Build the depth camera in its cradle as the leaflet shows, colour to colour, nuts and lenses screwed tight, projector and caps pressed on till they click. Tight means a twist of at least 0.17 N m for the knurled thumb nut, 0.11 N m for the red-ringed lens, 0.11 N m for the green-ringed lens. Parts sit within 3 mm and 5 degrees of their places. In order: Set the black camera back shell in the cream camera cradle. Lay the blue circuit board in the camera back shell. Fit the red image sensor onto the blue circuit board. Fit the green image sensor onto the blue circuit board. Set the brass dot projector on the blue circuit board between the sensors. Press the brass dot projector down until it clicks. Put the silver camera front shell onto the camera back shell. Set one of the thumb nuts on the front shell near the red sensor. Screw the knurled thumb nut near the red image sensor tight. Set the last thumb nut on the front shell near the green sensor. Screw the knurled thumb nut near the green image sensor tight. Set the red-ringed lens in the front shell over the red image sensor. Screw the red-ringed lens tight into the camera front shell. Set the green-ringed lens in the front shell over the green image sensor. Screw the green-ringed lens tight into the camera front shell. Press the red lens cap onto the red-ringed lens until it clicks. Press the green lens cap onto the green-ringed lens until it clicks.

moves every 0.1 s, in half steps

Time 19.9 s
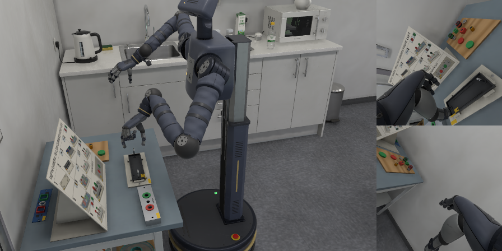C528 R402674707465593506420474445096t515488623i521606624m504606625r487607622l472604602e489600768 L439691564507594467597501524043t515493624i515414625m506457575r490460566l479461560e496666517

Ri497500500m500470494r500475500l501490505
Ri495500500m501447474r501445484l504460505
Ri495500500m502449453r502441459l507438483
Rm502470457r502462446l506448457
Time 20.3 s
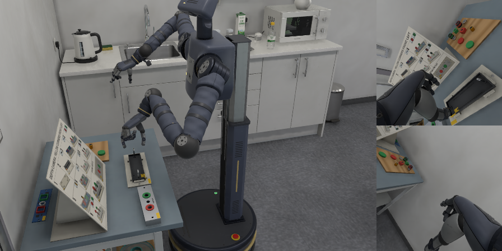C528 R402674707465593506420474445073t515488623i516605624m505547589r489545594l477550598e489600768 L438691564507594467597501524043t515493624i515414625m506457575r490460566l479461560e496666517

Rm501491475r502487462l503476456
Rl500498475
Rr500500496l500501491
Rm500500499l500500496
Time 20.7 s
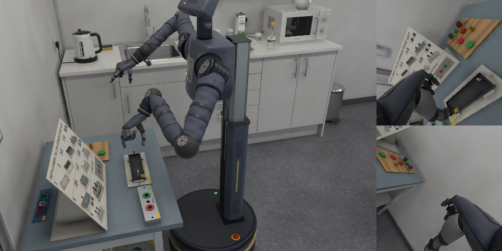C528 R402674707465593506420474445072t515488623i515605624m506544575r490540567l478539562e489600769 L438691564507594467597501524043t515493624i515414625m506457575r490460566l479461560e496666517

R501502498l501500498
R500506492
R499512484500498500500
R499520475l500500499
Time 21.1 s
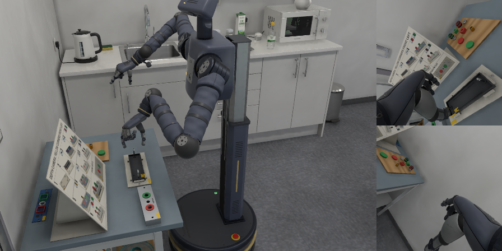C528 R402675704464593506421474445072t515488623i515605624m506544574r490540566l479539560e488603769 L438691564507594467597501524043t515493624i515414625m506457575r490460566l479461560e496666517

R499528469500498500500
R501532460498498501500
R502534451
R502536445496500501500
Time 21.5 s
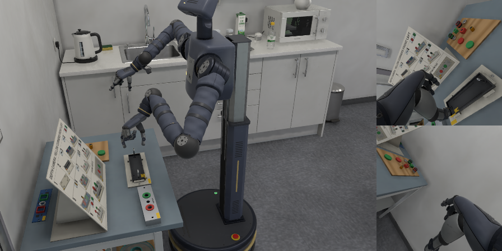C528 R402683695464593505422473444072t515488623i515605624m506544574r490540566l479539559e482614769 L438691564507594467597501524043t515493624i515414625m506457575r490460566l479461560e496666517

R505538440494502502500
R508536435492504502500e469588488
R509534433490506503500e476602482
R510530434487510504500e484608474
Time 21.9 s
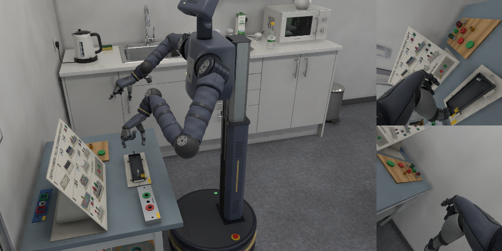C528 R404690681463593500420468449072t515488623i515605624m506544574r490540566l479539559e475633766 L438691564507594467597501524043t515493624i515414625m506457575r490460566l479461560e496666517

R511524434485514505500e488610466
R514520437485518505500e496612457
R516516443484520503500e508614450
R517512451482524501500e519610444
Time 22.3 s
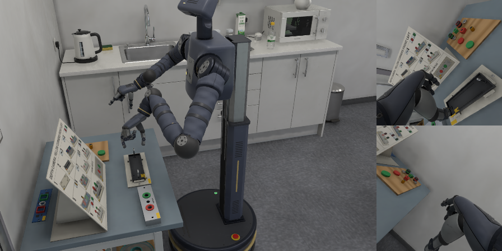C528 R406694668460592494415461465072t515488623i515605624m506544574r490540566l479539559e474657757 L438691564507594467597501524043t515493624i515414625m506457575r490460566l479461560e496666517

R519510459481530499500e525604438
R522508468480532498500e534596433
R522506477482534495500e540588432
R523508485483536493500e543580428
